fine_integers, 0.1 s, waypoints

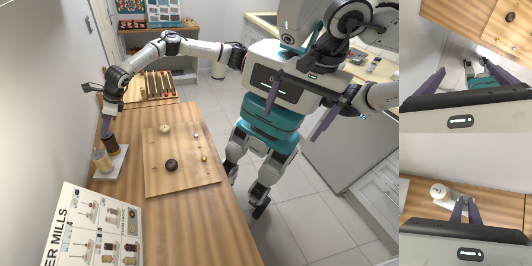R 662 -448 163, 37 -23 -90, -52 -85 0, 16. L 346 140 382, 0 0 -100, 0 -100 0, 128. Base. Camera 804 203 719, -53 -46 -71, -68 73 4
66179,-44762,16291,28351,-8013,6557,1636,34556,13963,38177,31411,-1,2,12800,0,0,0

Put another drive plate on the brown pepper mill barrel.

66181,-44762,15746,28338,-8006,6625,772,34487,13937,38158,31411,-1,3,12800,6,5,2
